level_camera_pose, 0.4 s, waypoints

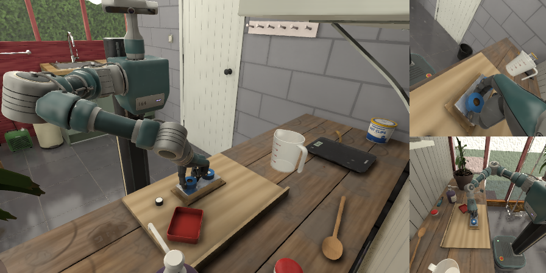R -32 445 565, -2 100 0, 54 1 84, 38, tips 16 20 124, 24 73 125, 6 73 125, -10 40 63, -21 39 57. Base. Camera 507, 2 45 89, 100 -3 0
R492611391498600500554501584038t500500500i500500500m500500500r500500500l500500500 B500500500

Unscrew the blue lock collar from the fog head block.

R492611391498600500467499595023t502524494i498485497m500486496r500500495l501500497
